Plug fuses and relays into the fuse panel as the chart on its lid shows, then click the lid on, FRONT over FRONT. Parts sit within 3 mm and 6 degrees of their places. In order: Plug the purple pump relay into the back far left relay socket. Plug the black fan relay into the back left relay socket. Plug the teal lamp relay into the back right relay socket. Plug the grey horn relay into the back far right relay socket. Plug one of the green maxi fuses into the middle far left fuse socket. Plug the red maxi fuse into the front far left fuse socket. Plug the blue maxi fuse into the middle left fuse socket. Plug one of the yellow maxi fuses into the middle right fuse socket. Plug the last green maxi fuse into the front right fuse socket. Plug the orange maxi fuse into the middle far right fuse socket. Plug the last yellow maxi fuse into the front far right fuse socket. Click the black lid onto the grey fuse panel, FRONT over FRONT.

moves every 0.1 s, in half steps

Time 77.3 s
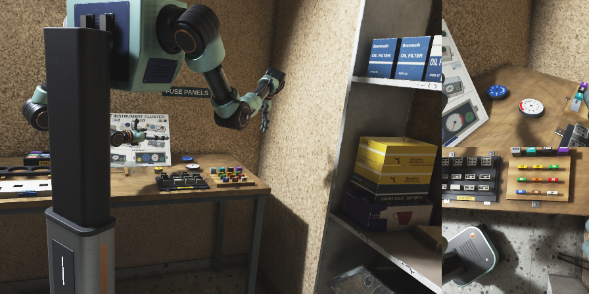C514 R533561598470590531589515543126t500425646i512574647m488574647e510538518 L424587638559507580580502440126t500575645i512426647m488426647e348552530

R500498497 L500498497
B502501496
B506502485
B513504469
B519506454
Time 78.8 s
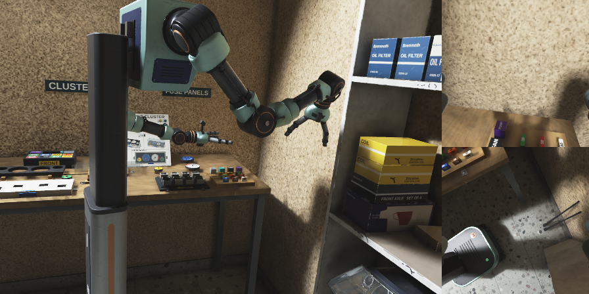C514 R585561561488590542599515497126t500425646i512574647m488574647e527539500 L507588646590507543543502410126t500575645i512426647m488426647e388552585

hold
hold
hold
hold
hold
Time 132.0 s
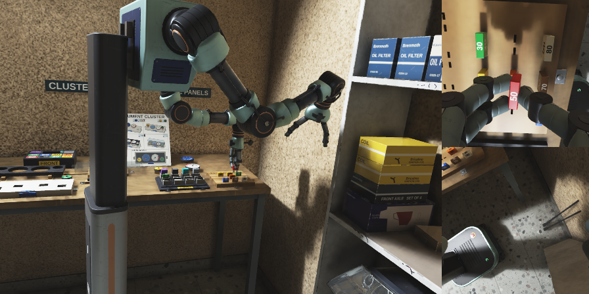C514 R585562561488590542599515497126t500425646i512574647m488574647e527539500 L522619637500600501531501405002t500509644i512490647m488490646e455551599

L394500455502500501500
L393502454503500502500
L391502453
L396500454502500501500
L396500454502500501500
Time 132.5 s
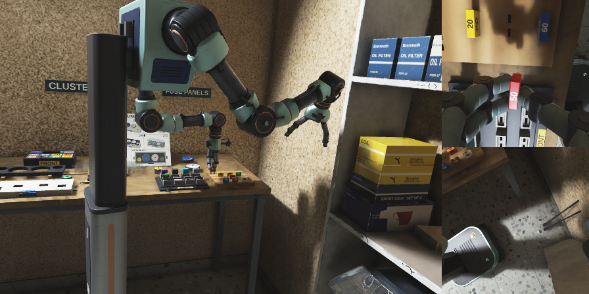C514 R585562561488590542599515497126t500425646i512574647m488574647e527539500 L494619626500600504531503405002t500509644i512490647m488490646e427560587

L394500455503500502500
L396500457
L393502454503500502500
L397500455
L396500454502500501500
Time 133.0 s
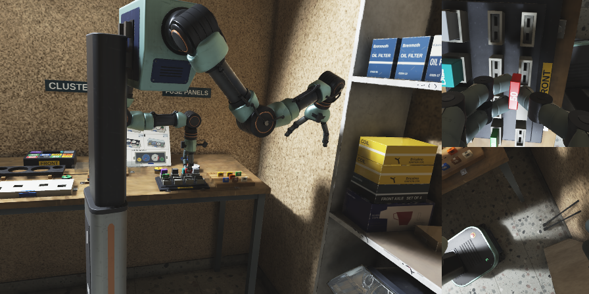C514 R585561561488590542599515497126t500425646i512574647m488574647e527538500 L467619614499600506531506405002t500509644i512490647m488490646e398556576

L399500456502500501500
L401502457503500502500
L418508464
L442514474t500464473i500534478m500533480
L470510487
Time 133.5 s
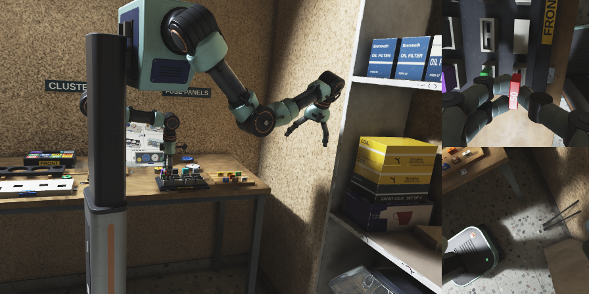C514 R585561560488590542599515497126t500425646i512574647m488574647e527538500 L446621605498600508531508405002t500509644i512490647m488490646e377545570

hold
L500500500
hold
hold
hold
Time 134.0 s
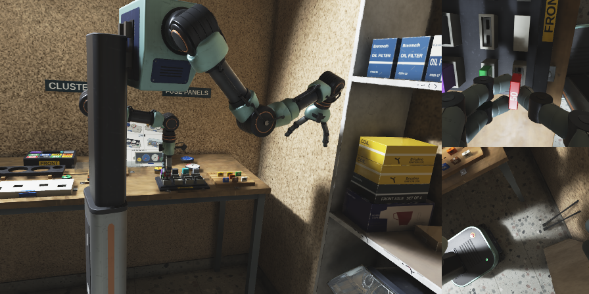C514 R585562561488590542599515497126t500425646i512574647m488574647e527538500 L446622605497600508531508405002t500509644i512490647m488490646e376545570

L498500496500498500500
L500504497502494501500
L501508498
L501510498
L498510499
